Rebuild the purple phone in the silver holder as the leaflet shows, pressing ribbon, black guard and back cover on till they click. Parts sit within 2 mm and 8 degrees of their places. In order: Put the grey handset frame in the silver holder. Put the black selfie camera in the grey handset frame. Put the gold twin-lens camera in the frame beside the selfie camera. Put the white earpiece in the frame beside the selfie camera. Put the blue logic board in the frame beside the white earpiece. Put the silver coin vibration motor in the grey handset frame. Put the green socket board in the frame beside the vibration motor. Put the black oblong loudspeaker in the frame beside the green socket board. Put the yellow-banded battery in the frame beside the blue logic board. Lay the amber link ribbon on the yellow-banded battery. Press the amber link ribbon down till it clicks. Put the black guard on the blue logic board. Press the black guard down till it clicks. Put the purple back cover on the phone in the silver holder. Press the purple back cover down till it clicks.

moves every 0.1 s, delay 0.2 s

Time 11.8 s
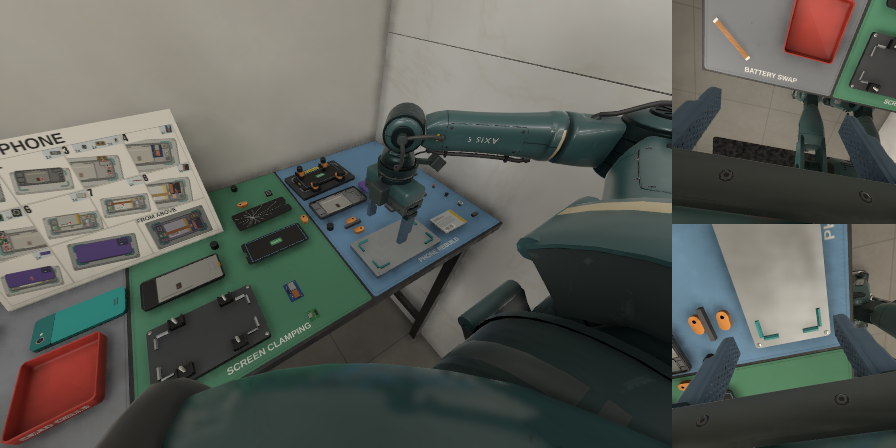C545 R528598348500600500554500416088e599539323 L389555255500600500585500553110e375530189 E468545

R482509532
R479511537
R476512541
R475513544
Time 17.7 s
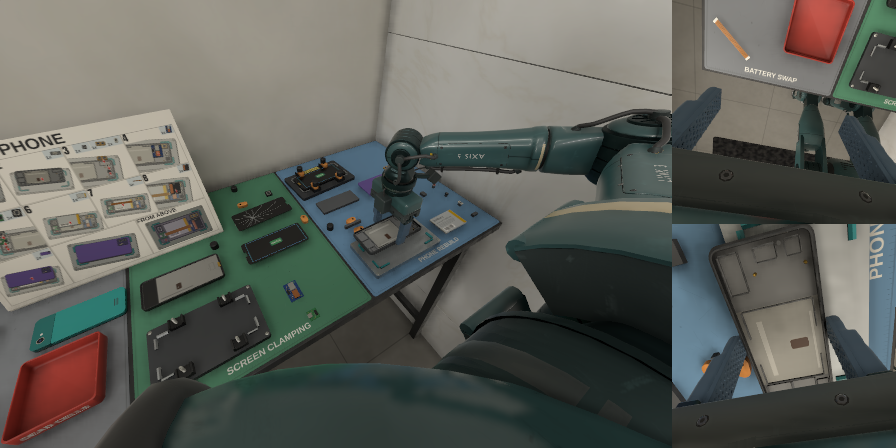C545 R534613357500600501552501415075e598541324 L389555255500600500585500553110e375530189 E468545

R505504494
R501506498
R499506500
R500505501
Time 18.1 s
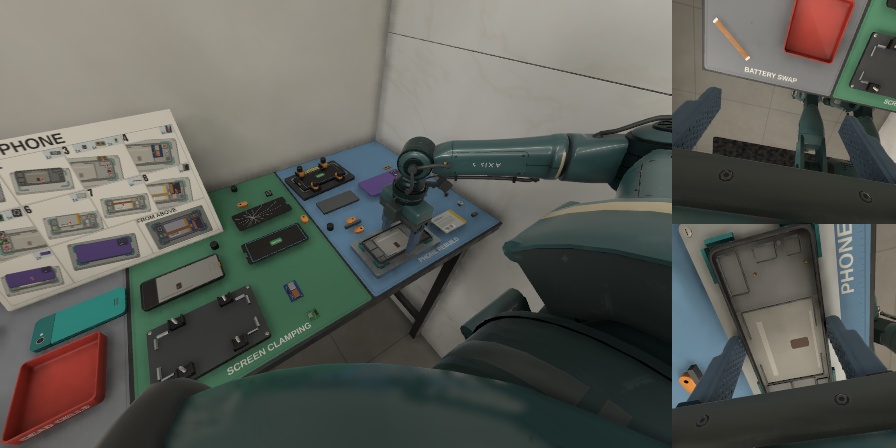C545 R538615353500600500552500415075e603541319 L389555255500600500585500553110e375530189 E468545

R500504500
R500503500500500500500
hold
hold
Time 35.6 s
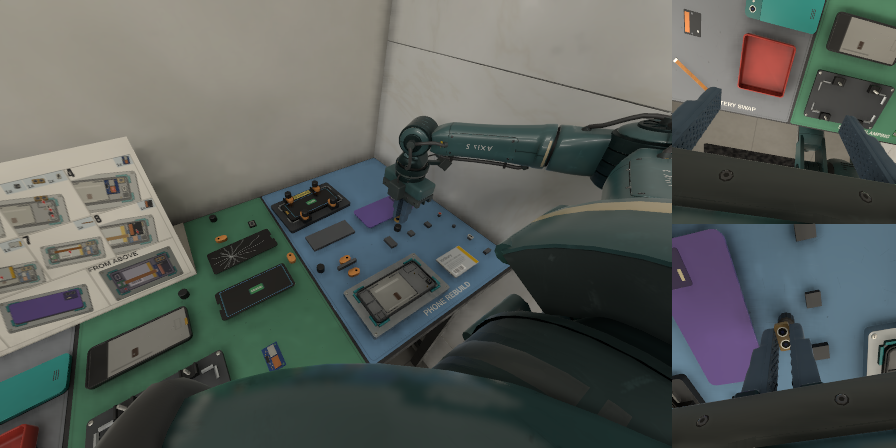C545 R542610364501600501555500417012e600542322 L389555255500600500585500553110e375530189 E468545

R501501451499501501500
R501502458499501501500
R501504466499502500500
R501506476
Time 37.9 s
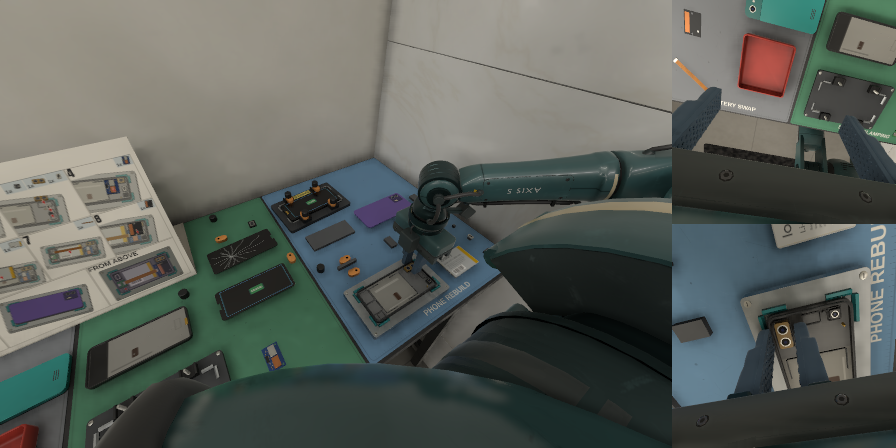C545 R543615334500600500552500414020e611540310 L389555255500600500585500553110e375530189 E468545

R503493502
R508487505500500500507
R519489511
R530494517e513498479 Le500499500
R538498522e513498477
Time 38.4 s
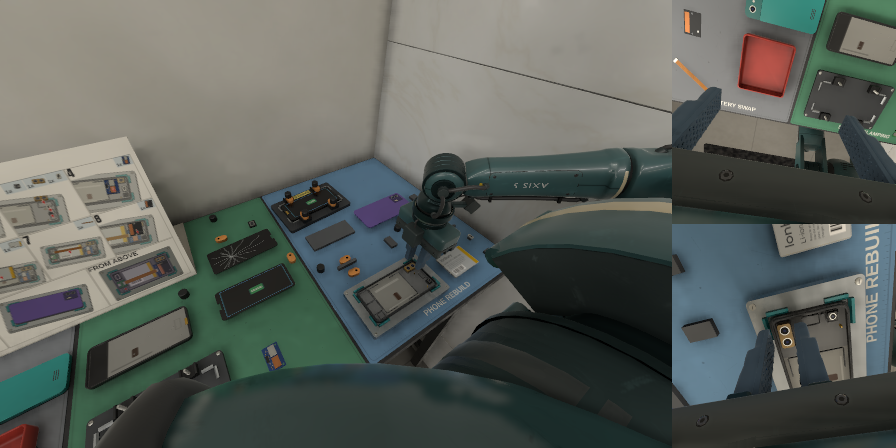C545 R547611336500600500552500414027e613539306 L389555255500600500585500553110e375530189 E468545

R542500524500499500500e511497479
R544501525e509497483
R543500526e507499486
R541500525e505500489
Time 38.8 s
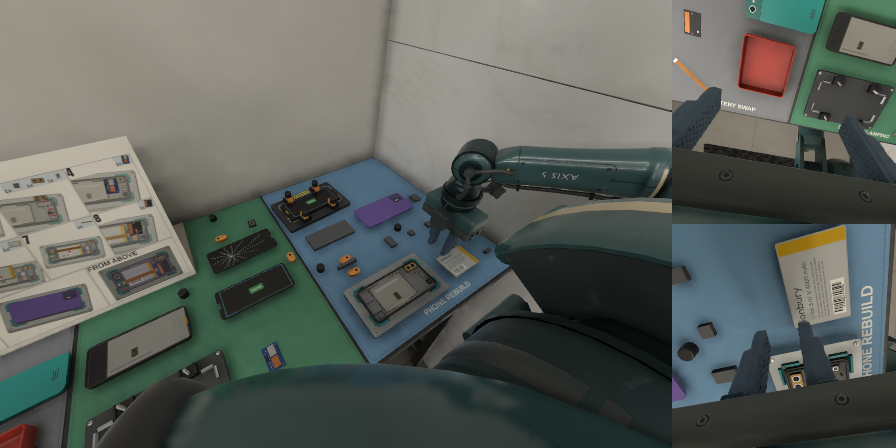C545 R562610345500600500552500415027e617538299 L389555255500600500585500553110e375529189 E468545

R539501522
R532503519
R525505515
R517507510501499500500
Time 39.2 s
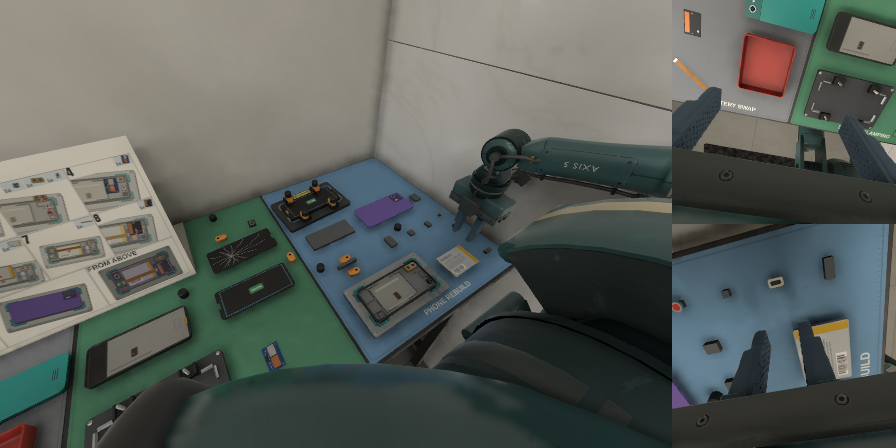C545 R579611355500600500552500415027e619537294 L389555255500600500585500553110e375529189 E468545

R511507506
R505505503
hold
hold
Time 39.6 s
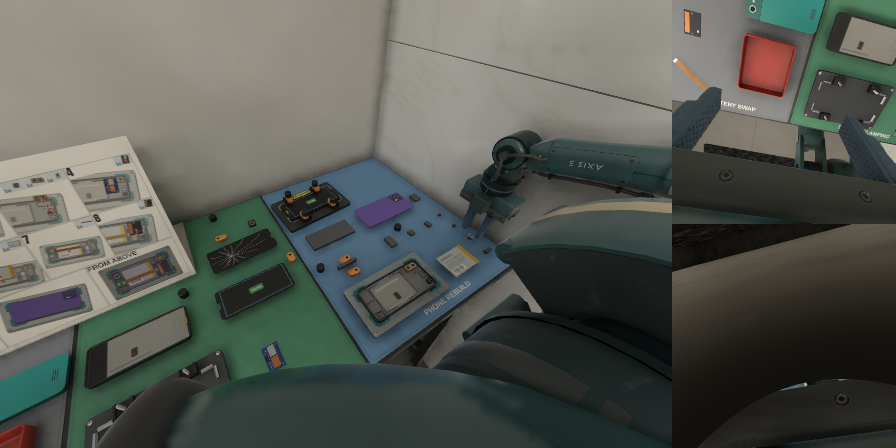C545 R586613359500600500553500415027e619537294 L389555255500600500585500553110e375529189 E468545

hold
hold
R501504500
R503509500
R503510500
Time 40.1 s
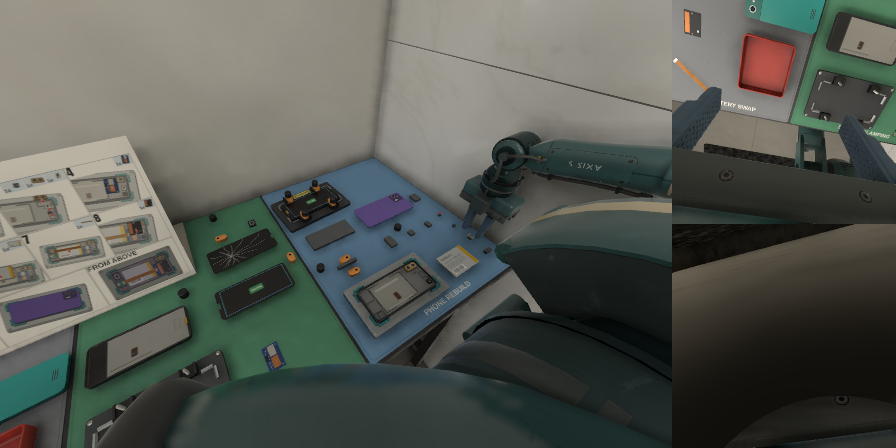C545 R586614359500600501553501415027e619537295 L389555255500600500585500553110e375529189 E468545

R501507500
R500504500
hold
hold
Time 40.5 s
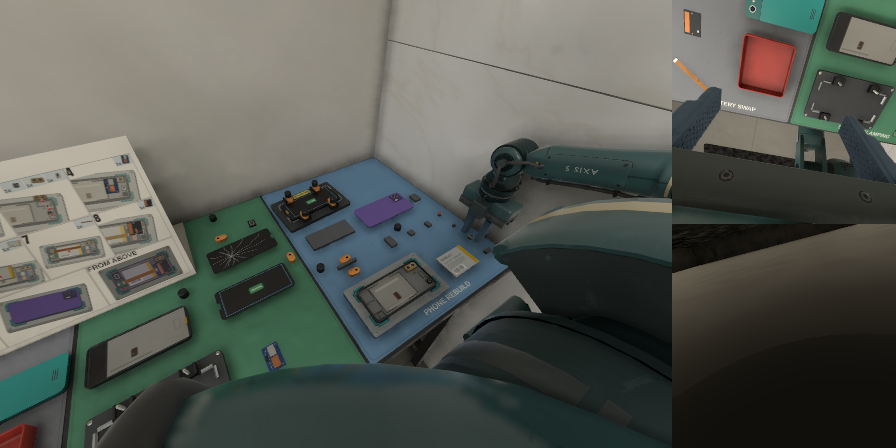C545 R586617359500600501553501415027e619537295 L389555255500600500585500553110e375529189 E468545

hold
R500500500500500500482
hold
hold
hold
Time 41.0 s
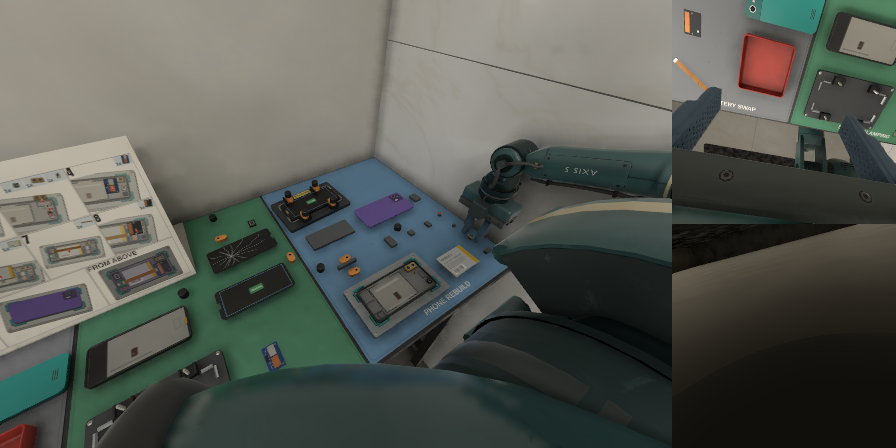C545 R587617359500600501553500415020e619537296 L389555255500600500585500553110e375529189 E468545

hold
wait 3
R499491499
R497482498
R487481490
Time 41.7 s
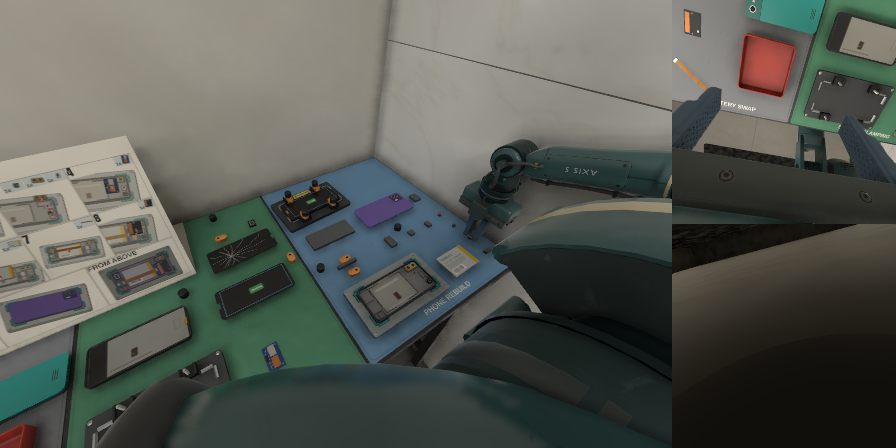C545 R587617359500600500553500415013e619537295 L389555255500600500585500553110e375529189 E468545

R475487480
R466494474e502502497
R461498470
R459499469
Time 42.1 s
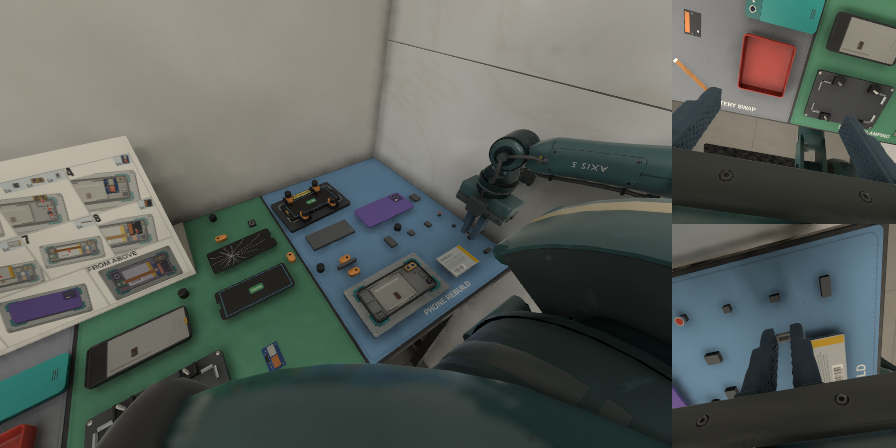C545 R579610353500600501553501415013e620536293 L389555255500600500585500553110e375529189 E468545

R459500468
R461500470
R464501472
R470502477
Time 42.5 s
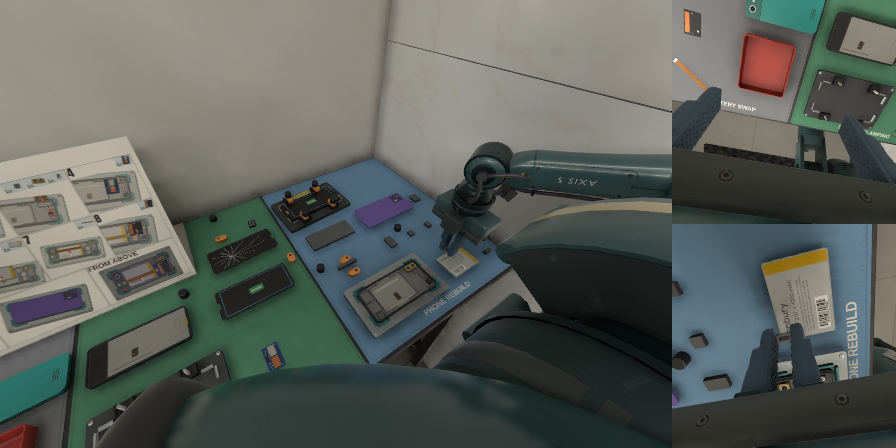C545 R562610340500600501553500415013e619537294 L389555255500600500585500553110e375530189 E468545

R476504482
R484506488499501501500
R490507492
R496505496499500500500
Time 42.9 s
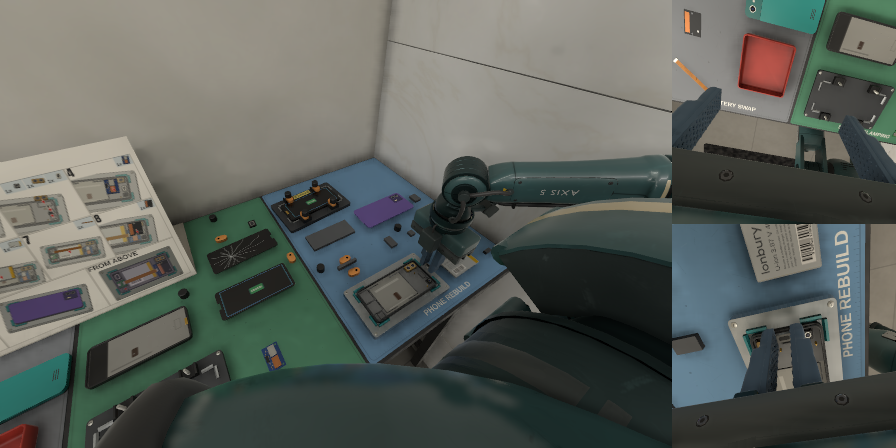C545 R550612331500600500553500415013e617538300 L389555255500600500585500553110e375530189 E468545

hold
hold
hold
R500503500
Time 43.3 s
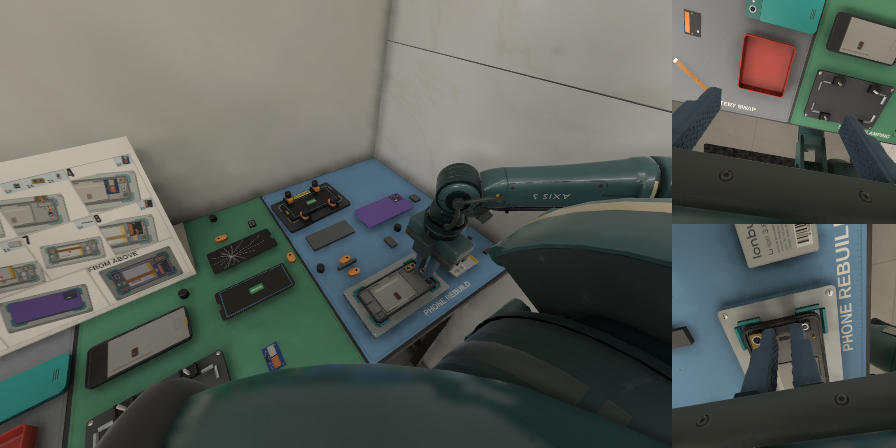C545 R548613329500600499553500415013e615538302 L389555255500600500585500553110e375530188 E468545

R500505500
hold
R501501501
hold
hold
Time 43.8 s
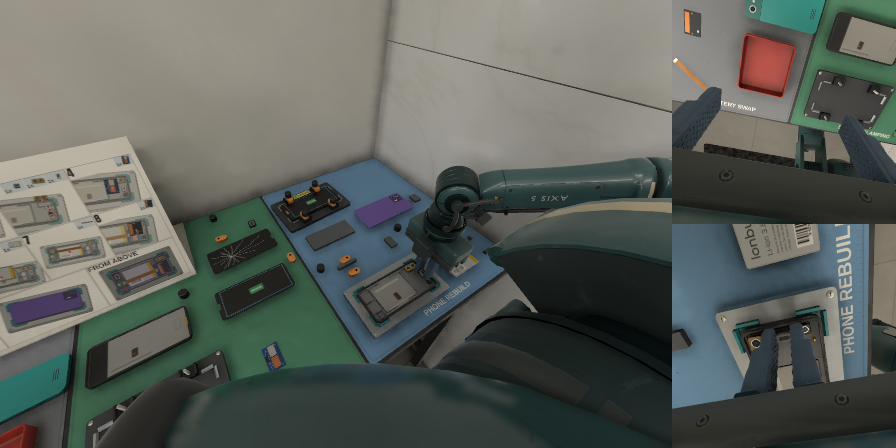C545 R548615329500600499553500415013e615538303 L389555255500600500585500553110e375530188 E468545

R500500500500500500510
R500500500500500500508
hold
hold
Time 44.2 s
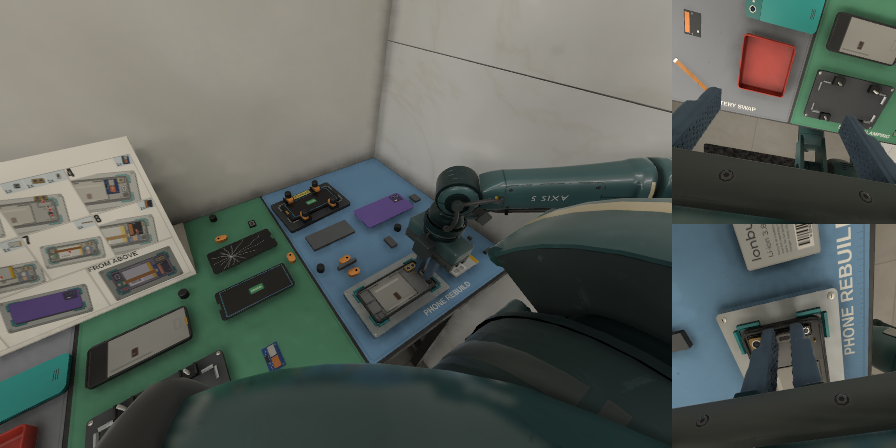C545 R549615329500600499553500415016e615538303 L389555255500600500585500553110e375530189 E468545

hold
hold
R497499497
R494498495500500500479
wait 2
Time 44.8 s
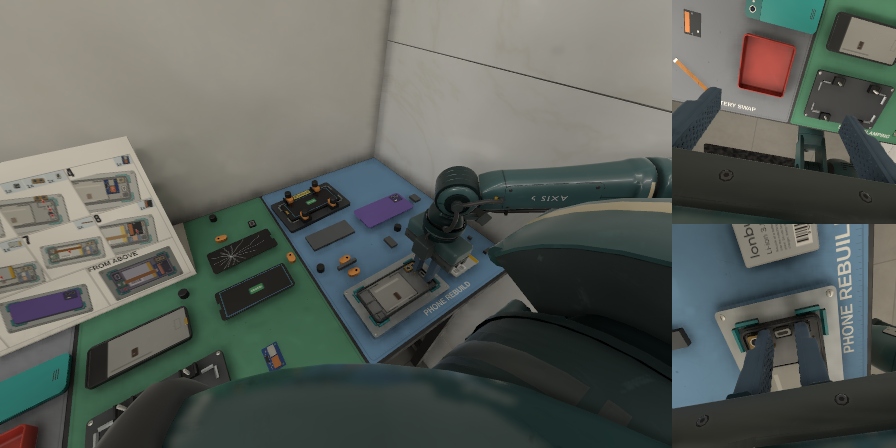C545 R547614328500600499553500415016e615538303 L389555255500600500585500553110e375530189 E468545

hold
hold
hold
R500501500
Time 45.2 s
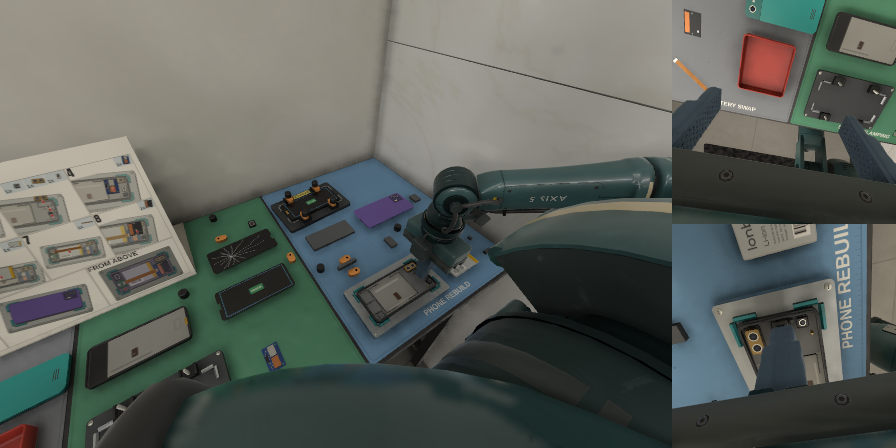C545 R547614328500600499553500415000e615538303 L389555255500600500585500553110e375530189 E468545

R500503500
R500503500
R499502500
hold
R500501499
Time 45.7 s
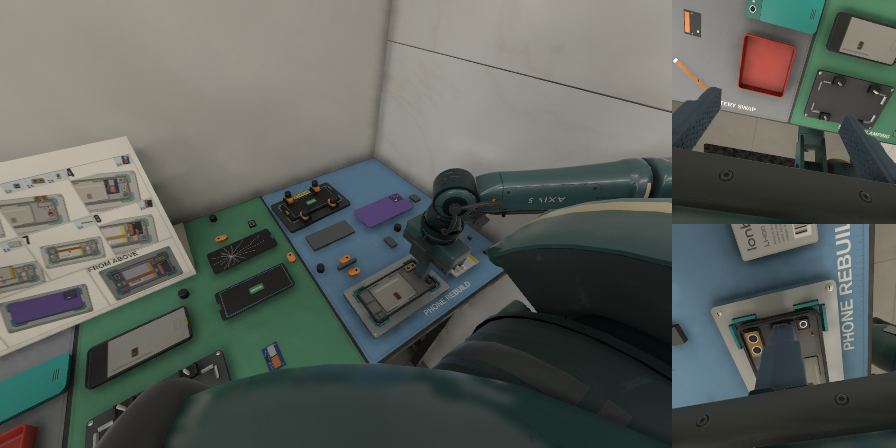C545 R547615328500600499553500415000e615538304 L389555255500600500585500553110e375530188 E468545

hold
R499500499
hold
hold
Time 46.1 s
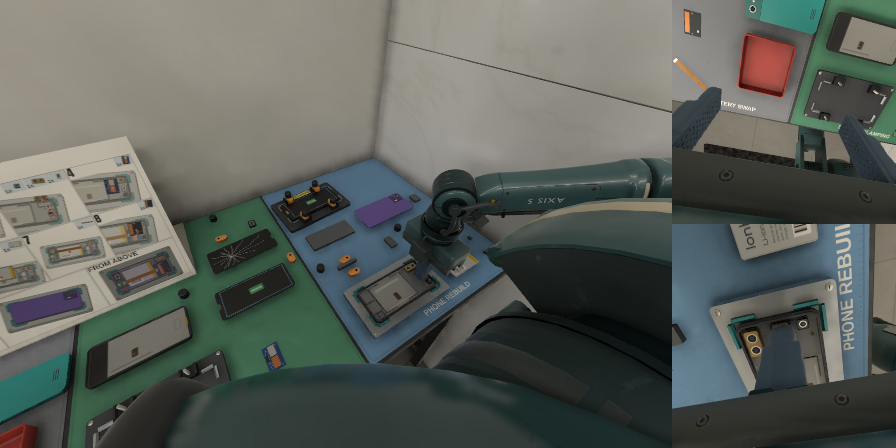C545 R547615328500600499553500415000e615538304 L389555255500600500585500553110e375530189 E468545

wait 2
R500497500
R500494500500500500522
R500495500
hold
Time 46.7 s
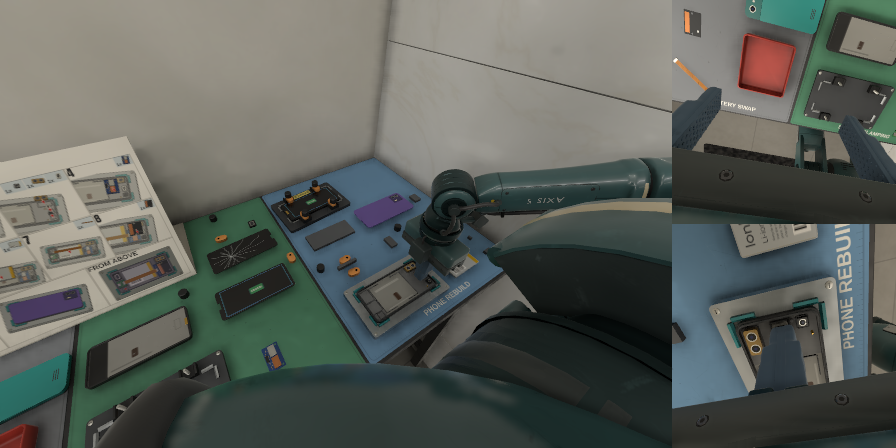C545 R547615328500600499553500415000e614538304 L389555255500600500585500553110e375530188 E468545

hold
hold
hold
hold
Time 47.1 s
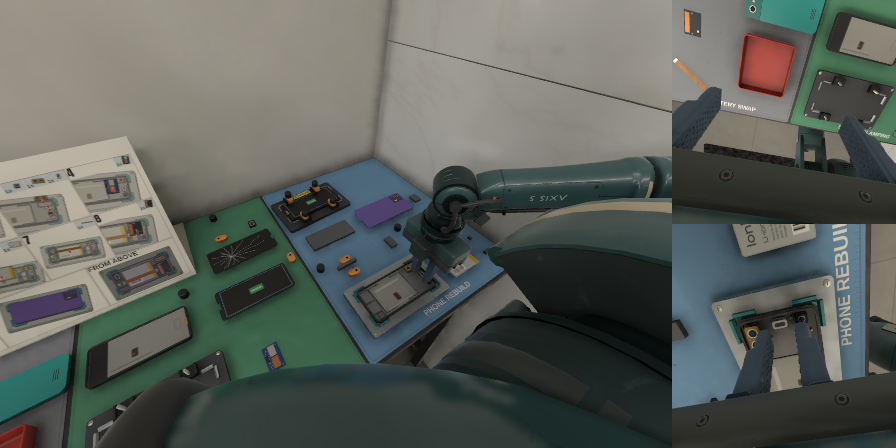C545 R547614328500600499553500415022e615538304 L389555255500600500585500553110e375530188 E468545

hold
R499491500500504500500
R497482500500508500503
R487478498500515500500
R474480496500521500500
R458488493500523499500
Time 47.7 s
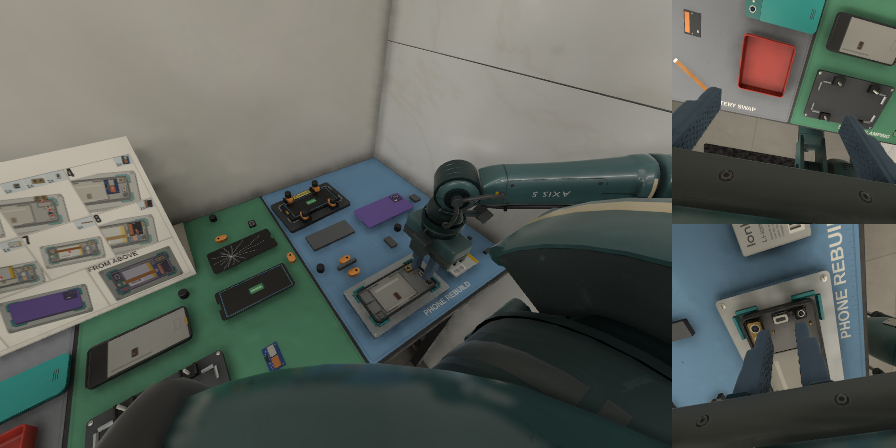C545 R546610328500600499548500412025e615538303 L389555255500600500585500553110e375530188 E468545

R447496489500523499500e459508552
R444500483501524500500e451506551
R445500478501524500500
R446500471500525500500
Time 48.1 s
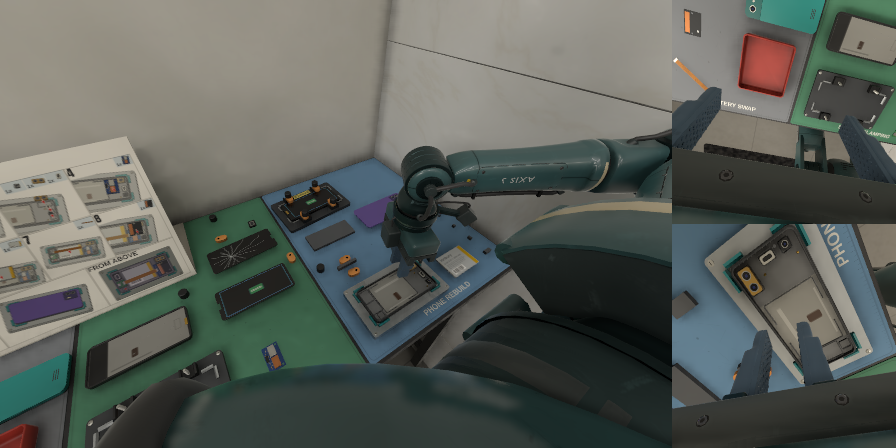C545 R529605325500600499518499402025e604541318 L389555255500600500585500553110e375530188 E468545

R448500466500525500500
R450500463500524501500
R452500462500524501500e429508520
R453500463500525500500e425506512
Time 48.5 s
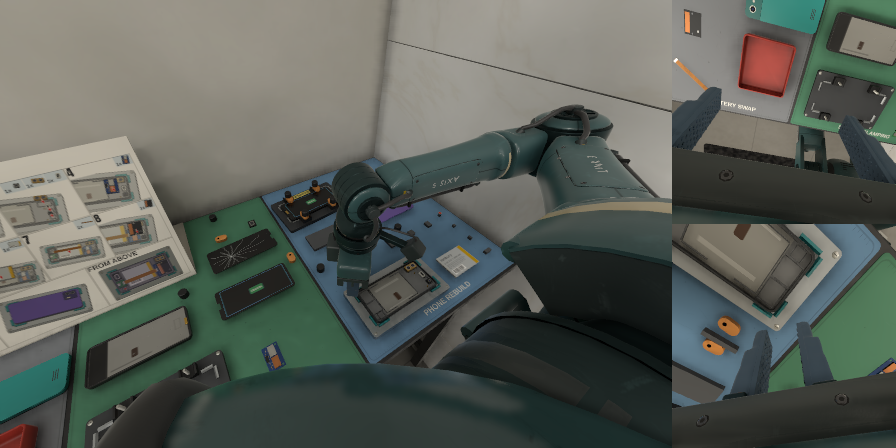C545 R507604313500600500482500402025e578544336 L389555255500600500585500553110e375529189 E468545

R453501464500525500500
R458504467500524501500
R464507471501524501500
R475515480500524501500
